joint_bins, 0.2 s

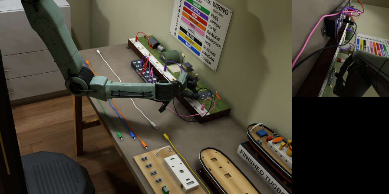R joints 36 18 83 65 -65 -140, 716 -229 77, 88 -24 -42, 29 95 7, 0, tips 25 43 128, 26 66 130, 8 54 76, -13 52 68. Torso joints 614. Base. Camera -91 -1141 916, 41 69 -60, 89 -44 10

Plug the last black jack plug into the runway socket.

128 128 124 133 130 123 1 128 128 128 128 128 128 128 128 128 128 128 128 128 128 128 128
